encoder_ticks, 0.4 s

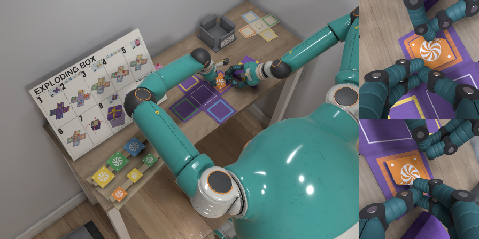R joints 108 84 -113 133 4 -37 133, 509 -180 807, 66 39 -64, 75 -26 61, 0, tips 0 -4 144, 12 1 144, -12 0 144. L joints 116 34 -90 87 -91 49 -124, 537 -122 827, 17 -43 -89, -88 34 -33, 0, tips 0 7 145, 12 -2 146, -12 -3 146. Torso joints 390. Base. Camera -162 503 2021, 43 -29 -85, -56 -83 0
3279,3004,757,3561,2089,1630,3564,0,0,-4,144,12,1,144,-12,0,144,3369,2432,1028,3041,1014,2601,634,0,0,7,145,12,-2,146,-12,-3,146,390,0,0,2048

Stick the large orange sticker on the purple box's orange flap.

3279,3004,757,3561,2089,1631,3564,0,0,21,126,12,-17,135,-12,-17,134,3356,2388,1026,2987,1009,2593,622,0,0,7,145,12,-1,146,-12,-3,146,390,0,0,2048
